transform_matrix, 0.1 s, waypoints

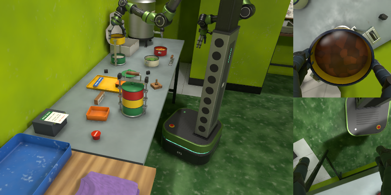R 147 -293 913, 0 0 -100, 0 100 0, 126, tips 0 -75 146, 12 74 147, -12 74 147. L 632 294 1026, 1 -1 -100, 34 94 -1, 112, tips 0 64 146, 12 -65 147, -12 -65 147. Base. Camera -547 1665 1566, 46 -72 -52, -83 -56 3
right matrix: -1.000 0.001 -0.002 0.147 0.001 1.000 0.000 -0.293 0.002 0.000 -1.000 0.913; gripper: 0.126; thumb: 0.000 -0.075 0.146; index: 0.012 0.074 0.147; middle: -0.012 0.074 0.147
left matrix: -0.942 0.335 0.010 0.632 0.335 0.942 -0.011 0.294 -0.013 -0.007 -1.000 1.026; gripper: 0.112; thumb: 0.000 0.064 0.146; index: 0.012 -0.065 0.147; middle: -0.012 -0.065 0.147
base: 0.000 0.000 0.000

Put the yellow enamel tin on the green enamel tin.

right matrix: -1.000 -0.002 -0.002 0.147 -0.002 1.000 0.000 -0.293 0.002 0.000 -1.000 0.913; index: 0.012 0.073 0.147
left matrix: -0.942 0.335 0.010 0.631 0.335 0.942 -0.011 0.294 -0.013 -0.007 -1.000 0.974; gripper: 0.097; thumb: 0.000 0.038 0.149; index: 0.012 -0.041 0.150; middle: -0.012 -0.042 0.150
